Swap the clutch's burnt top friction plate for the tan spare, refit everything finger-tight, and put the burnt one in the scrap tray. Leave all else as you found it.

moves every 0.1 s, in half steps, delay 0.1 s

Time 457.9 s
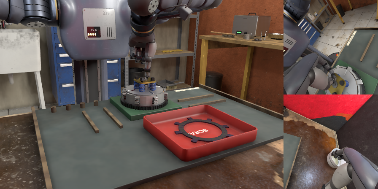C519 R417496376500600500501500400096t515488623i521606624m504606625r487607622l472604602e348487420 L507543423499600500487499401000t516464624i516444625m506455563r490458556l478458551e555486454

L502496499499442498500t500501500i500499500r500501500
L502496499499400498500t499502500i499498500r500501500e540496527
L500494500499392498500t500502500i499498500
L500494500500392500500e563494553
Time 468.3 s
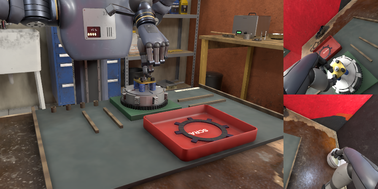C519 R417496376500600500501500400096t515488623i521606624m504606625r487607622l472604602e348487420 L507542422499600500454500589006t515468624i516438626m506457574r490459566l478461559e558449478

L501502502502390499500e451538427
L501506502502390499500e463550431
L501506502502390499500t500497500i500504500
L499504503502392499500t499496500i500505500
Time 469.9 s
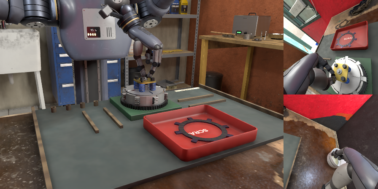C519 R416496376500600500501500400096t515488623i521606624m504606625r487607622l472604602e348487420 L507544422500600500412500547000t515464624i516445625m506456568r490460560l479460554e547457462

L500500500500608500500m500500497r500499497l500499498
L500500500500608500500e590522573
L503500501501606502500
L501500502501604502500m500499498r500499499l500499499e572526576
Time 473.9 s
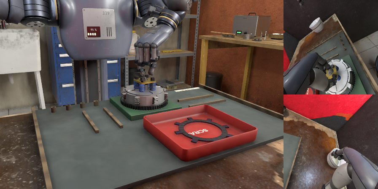C519 R416496376500600500501500400096t515488623i521606624m504606625r487607622l472604602e348487420 L506542422500600500576500565006t515468624i516438626m507456572r490460565l479461559e571456489

L501500502499474498500m500500502
L500500500499474498500e450452498
L500500500500474500500e468472499
L501500502500472500500e481482501
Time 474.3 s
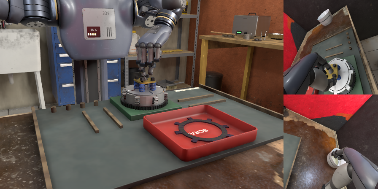C519 R416496376500600500501500400096t515488623i521606624m504606625r487607622l472604602e348487420 L507542422500600500562500579006t515468624i516438626m507457574r490459566l478461560e561444489

L501500502500470500500e485488499
L500500500500470500500
L499498498500470500500
L499498498500468500500e535532497
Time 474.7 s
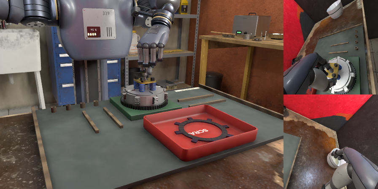C519 R417496376500600500501500400096t515488623i521606624m504606625r487607622l472604602e348487420 L507543422500600500546500589006t515468624i516438626m507457574r490459566l478461560e559442489

L501500497500468500500e534536494
L502500499500468500500
L500500500500464500500
L498500501500440500500
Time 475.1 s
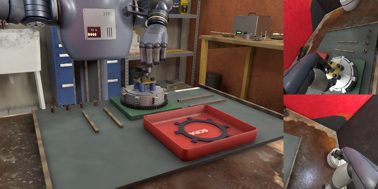C519 R417496376500600500501500400096t515488623i521606624m504606625r487607622l472604602e348487420 L507542422500600500519500598006t515468624i516439626m507457574r490459566l478461560e564448488

L500502500500412500500e470510445
L502500499500396500500
L502500499500390500500
L498502501500390500500e422502429
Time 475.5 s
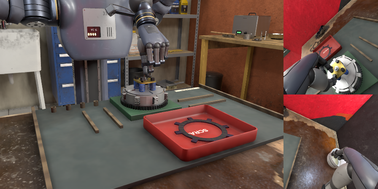C519 R417496376500600500501500400096t515488623i521606624m504606625r487607622l472604602e348487420 L507542422499600500454500589006t515468624i516439626m507457574r490459566l478461560e558449478

L498504501500390500500e452540424
L501506502502390499500
L503506501502390499500t500497500i500504500
L498504501500392500500t500496500i500506500
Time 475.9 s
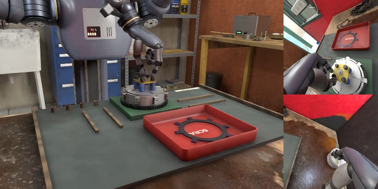C519 R417496376500600500501500400096t515488623i521606624m504606625r487607622l472604602e348487420 L507543422500600500403500525006t515468624i516439626m507457574r490459566l478461560e545454463

L496504501500398500500t501500500
L501502502500434500500i501506500
L503502501501476502500t501496499i501506498l501500499
L500500500501496502500t501489497i502511496m500500497r500500497l501500497
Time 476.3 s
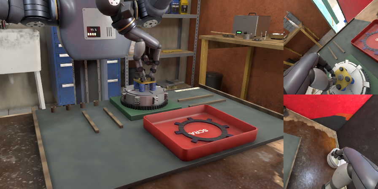C519 R417496376500600500501500400096t515488623i521606624m504606625r487607622l472604602e348487420 L507544422500600500406500466003t515467624i516443627m507457574r490459566l478461560e539459456

L497500499500500500500t501485495i502514493
Lm500500497r500500497
L500500500500506500500i503515494m500500497r500500497l501500497
L502498499500542500500t501488496m500500497
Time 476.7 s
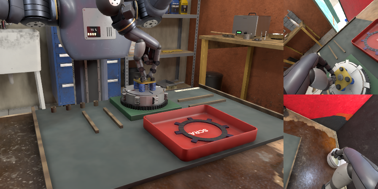C519 R417496376500600500501500400096t515488623i521606624m504606625r487607622l472604602e348487420 L507544422500600500406500465000t515464623i516444625m507456571r490460563l479461557e539460456

L502498499500584500500m500500497r500500497
L500500500500604500500m500500497r500499497l500500498e534478532
L499500498500610500500
L499500496498610501500t499487496i502515494m500500497r500499497l500499498
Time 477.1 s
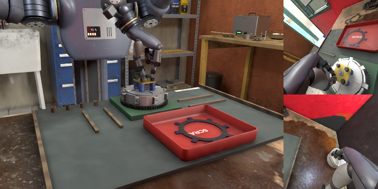C519 R416496376500600500501500400096t515488623i521606624m504606625r487607622l472604602e348487420 L507544423500600501404500527000t517465624i516443626m507456567r490459559l479461554e543457460

L498500494499610503500e575498557
L495500491499610503500t499487496m500500497r500499498l500499498
L489500489499610503500m500499498l500499499e584520569
L483500489499610503500m500499498r500499499l500499499e578526571
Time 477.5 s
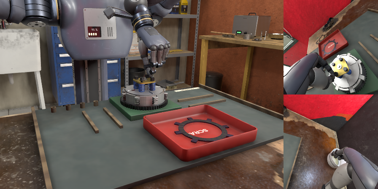C519 R417496376500600500501500400096t515488623i521606624m504606625r487607622l472604602e348487420 L509544423501600501446500584000t514458622i516445625m507456565r490459557l479460552e559456472

R490502497 L477498491499608503500r499499499l500499499e566528567
L474498495500592504500e541514551
L480500497501572502500e516496530
R496502500 L486500503501562504500e506492521
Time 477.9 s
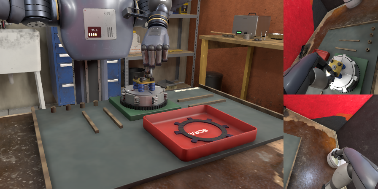C519 R417496376500600500500500400096t515488623i521606624m504606625r487607622l472604602e348487420 L508544421502600500525500597000t512458622i517447624m507455563r490457556l478459551e573460486

R501500502 L492502507501560504500e510504515
L495500508501556502500e527538509
R501498502 L495502508503554501500e542572503
L497502510503554501500e539588496
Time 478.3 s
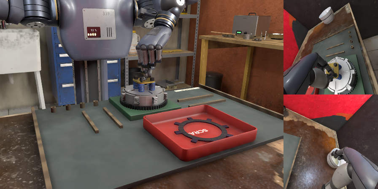C519 R416496376500600500500500400096t515488623i521606624m504606625r487607622l472604602e348487420 L507543421501600499565500576000t511455621i517447624m507455563r489457556l478459551e576463489

L499502509503556503500e533596492
L499502509503568503500e519598478
L500504511504582500500
L500504511504594500500
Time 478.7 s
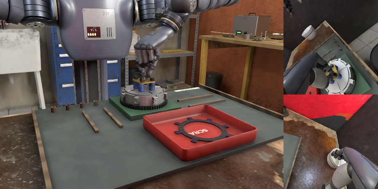C519 R417496376500600500500500400096t515488623i521606624m504606625r487607622l472604602e348487420 L507543421501600499589500545000t511454621i516446625m507455563r489457556l478459551e583482487

L500502511504604500500
L502502510504610500500e453528422
R501498504 L504504511504610499500e445514423
L506504511504610499500e437508424
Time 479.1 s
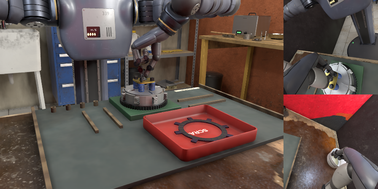C519 R416496376500600500500500400096t515488623i521606624m504606625r487607622l472604602e348487420 L506543421500600498596499471000t511454620i516445625m507455563r489457556l478459551e576492473

L509502507504610499500e436504432
L511504507503610497500e433502438
L510504505503610497500e433476448
L511504500503610497500e429432461
